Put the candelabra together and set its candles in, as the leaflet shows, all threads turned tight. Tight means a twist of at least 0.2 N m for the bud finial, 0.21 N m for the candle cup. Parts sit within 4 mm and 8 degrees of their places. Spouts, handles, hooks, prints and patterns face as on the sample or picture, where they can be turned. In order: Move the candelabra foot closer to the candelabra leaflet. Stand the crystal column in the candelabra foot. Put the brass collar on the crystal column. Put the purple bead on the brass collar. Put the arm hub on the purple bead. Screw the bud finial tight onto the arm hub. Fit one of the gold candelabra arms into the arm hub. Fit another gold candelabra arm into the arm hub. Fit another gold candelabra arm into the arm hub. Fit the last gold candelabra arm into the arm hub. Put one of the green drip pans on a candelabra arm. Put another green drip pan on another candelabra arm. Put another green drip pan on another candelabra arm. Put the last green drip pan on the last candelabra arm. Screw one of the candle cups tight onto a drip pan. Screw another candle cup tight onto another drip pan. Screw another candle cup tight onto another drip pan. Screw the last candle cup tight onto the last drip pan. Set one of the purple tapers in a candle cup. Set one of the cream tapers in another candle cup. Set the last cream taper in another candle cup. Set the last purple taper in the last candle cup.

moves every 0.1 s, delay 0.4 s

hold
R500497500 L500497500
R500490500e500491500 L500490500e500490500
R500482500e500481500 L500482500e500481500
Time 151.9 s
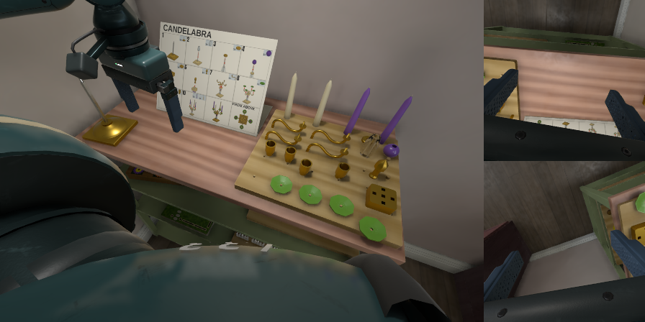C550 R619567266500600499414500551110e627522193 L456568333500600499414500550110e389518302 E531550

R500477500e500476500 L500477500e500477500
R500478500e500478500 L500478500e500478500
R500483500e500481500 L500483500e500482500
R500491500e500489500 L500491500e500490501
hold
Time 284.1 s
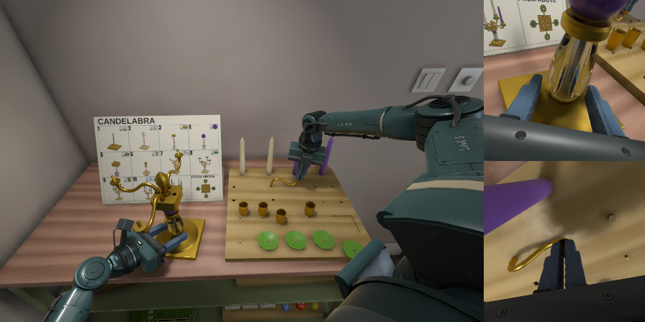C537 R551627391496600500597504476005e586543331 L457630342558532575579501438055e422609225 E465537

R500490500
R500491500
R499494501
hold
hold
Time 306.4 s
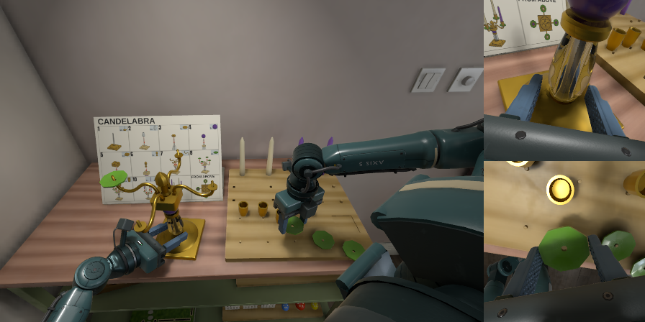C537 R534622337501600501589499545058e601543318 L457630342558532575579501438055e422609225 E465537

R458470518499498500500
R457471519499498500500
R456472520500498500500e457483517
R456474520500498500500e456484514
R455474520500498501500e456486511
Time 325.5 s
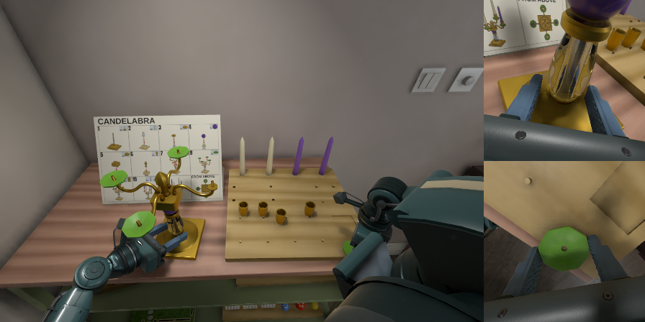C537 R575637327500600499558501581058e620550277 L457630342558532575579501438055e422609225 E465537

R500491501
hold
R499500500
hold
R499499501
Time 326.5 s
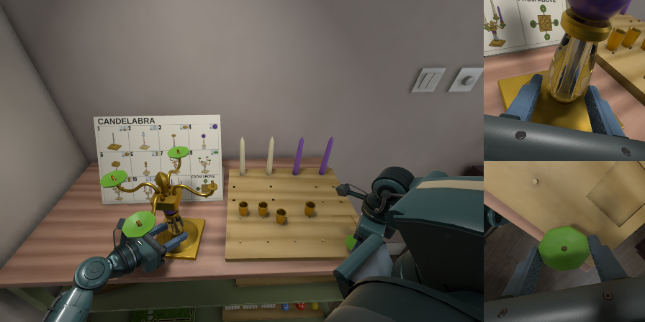C537 R575630327500600499558501581058e620549274 L457630342558532575579501438055e422609225 E465537

R459464506500498500500
R456466506500498500500
R454468506500498501500
R454469507500498501500
R453470507499497501500
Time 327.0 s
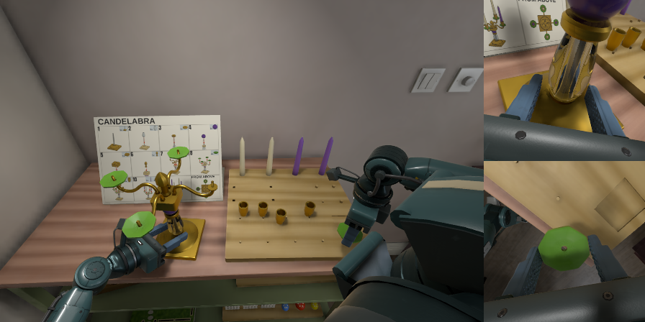C537 R565616329500600500557501582058e620549279 L457630342558532575579501438055e422609225 E465537

R452472507
R451473506500498501500
R451473506500497500500
R450474507500497500500
R449476507500497501500e454476537
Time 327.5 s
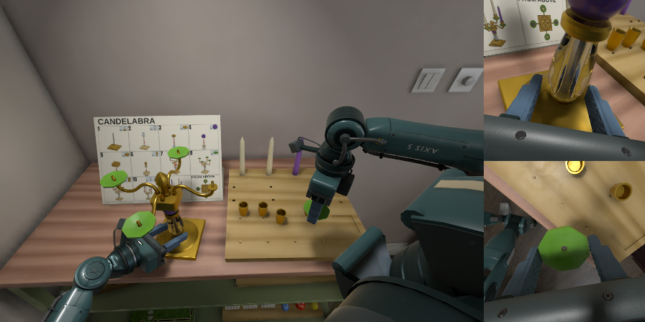C537 R541598332499600500553501585058e611545304 L457630342558532575579501438055e422609225 E465537

R448477507
R449479507501498501500
R447483507500497501500
R449489507500497501500
R453496507500497501500
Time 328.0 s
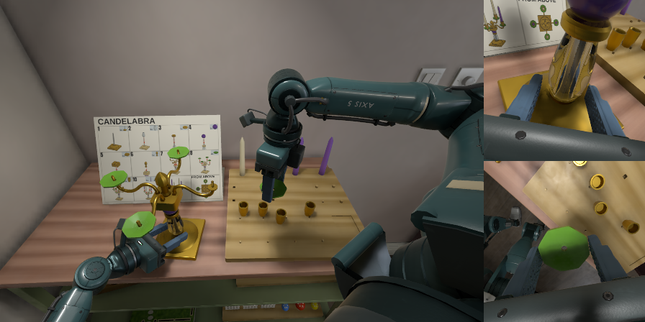C537 R517585334499600499550501587058e589535328 L457630342558532575579501438055e422609225 E465537

R467505505
R483511503
R495509501
hold
R500500501
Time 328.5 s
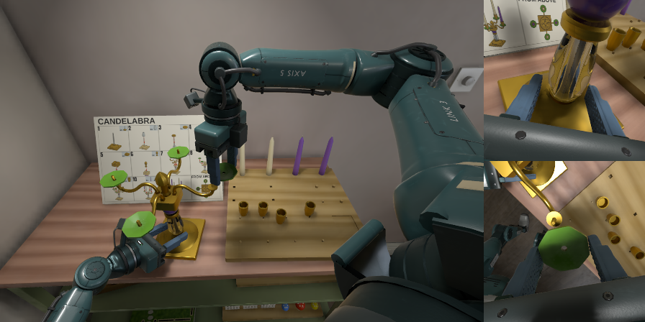C537 R490576338498600500546501589058e564526339 L457630342558532575579501438055e422609225 E465537

hold
R500501501
R500504500
R500508501
R500510501e502500500
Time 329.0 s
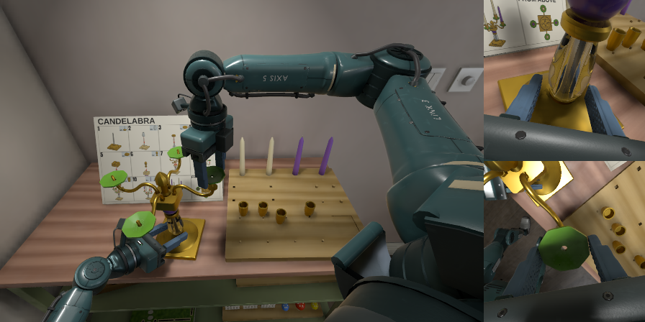C537 R483579339497600500545501589058e559527340 L457630342558532575579501438055e422609225 E465537

R501510501
R500508500
R499508501
R499508501
R499508501
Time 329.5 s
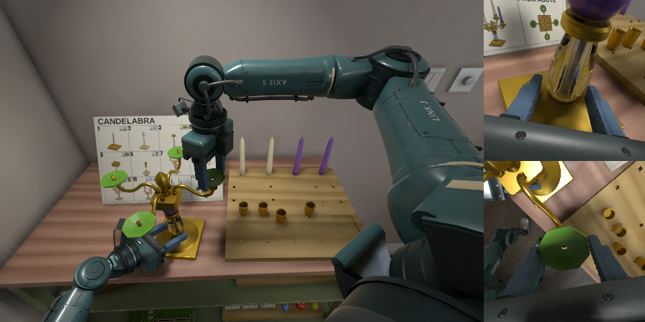C537 R483582339497600500545501589058e559527340 L457630342558532575579501438055e422609225 E465537

hold
hold
hold
R500500500500500500512
hold
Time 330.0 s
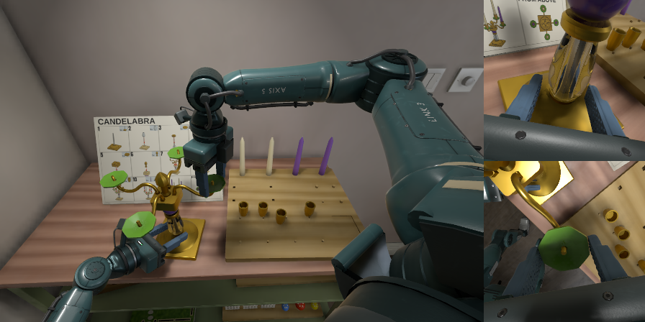C537 R483586339497600500545501589058e559529341 L457631342558532575579501438055e422609225 E465537

hold
hold
R501497500
R504491499
R509485500500497500500
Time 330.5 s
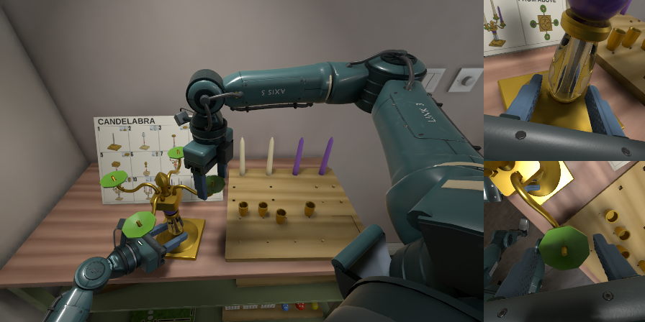C537 R483587339497600500545501589070e559529341 L457631342558532575579501438055e422609225 E465537

R514479503500492500500
R516481508500487499477
R515489513501484499500
R513498515500482499500
R511504517500481499500
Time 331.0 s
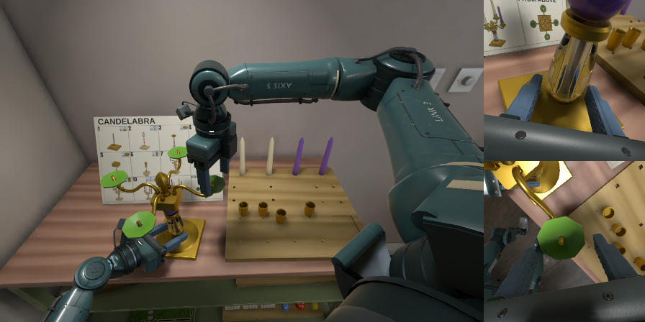C537 R486582338497600500542501591070e561528340 L457631342558532575579501438055e422609225 E465537

R510509518500481499500
R510513518501481499500
R510517517501481499500
R510522517500481499500
R509530518500481500500e505508499
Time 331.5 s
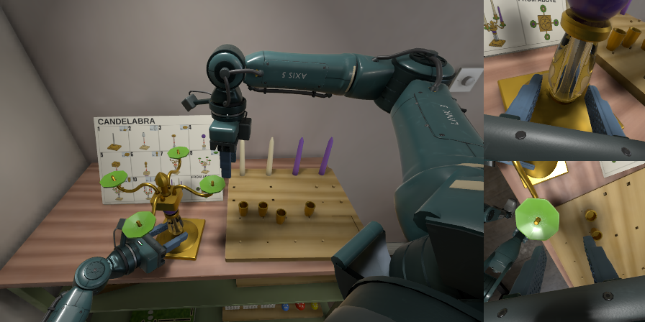C537 R493579345499600500512500599047e567528338 L457631342558532575579501438055e422609225 E465537

R508539518500482500500
R507546515500484500500
R506551513501487499500
R505552509501490499500
R503551506500494500500
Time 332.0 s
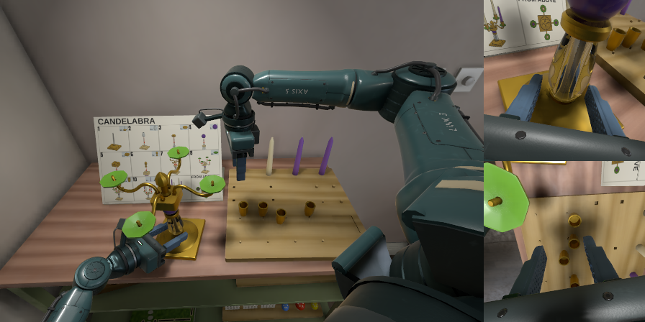C537 R498589354500600500480500598047e571533338 L457630342558532575579501438055e422609225 E465537

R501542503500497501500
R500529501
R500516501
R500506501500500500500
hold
